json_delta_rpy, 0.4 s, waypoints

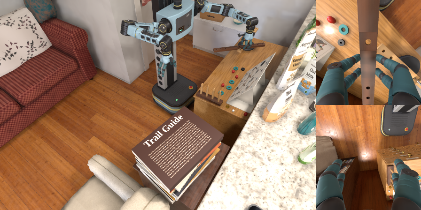R 322 -427 991, 0 0 -100, 0 100 0, 112, tips 19 -66 131, 19 66 131, -19 66 131, -19 -66 131. L 521 349 841, 0 -1 -100, -74 67 0, 27, tips 19 21 130, 19 -22 131, -19 -22 131, -19 22 131. Base. Camera 1118 -1228 1972, -49 41 -77, 71 70 -8

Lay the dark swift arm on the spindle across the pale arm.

{"right": {"position": {"x": -0.2, "y": 0.3, "z": 0.2}, "rotation": {"roll": -0.1, "pitch": 0.0, "yaw": 0.0}}, "left": {"position": {"x": -18.9, "y": 155.6, "z": 7.2}, "rotation": {"roll": 0.2, "pitch": 0.1, "yaw": -27.5}, "grip": 0.11, "thumb": {"thumb_x": 0.0, "thumb_y": -23.0, "thumb_z": -9.6}, "index": {"index_x": 0.0, "index_y": 36.3, "index_z": -18.8}, "middle": {"middle_x": 0.0, "middle_y": 35.4, "middle_z": -18.3}, "ring": {"ring_x": 0.0, "ring_y": -35.1, "ring_z": -18.5}}, "base": {"forward": -0.1, "left": -0.1, "turn_left": 0.0}}
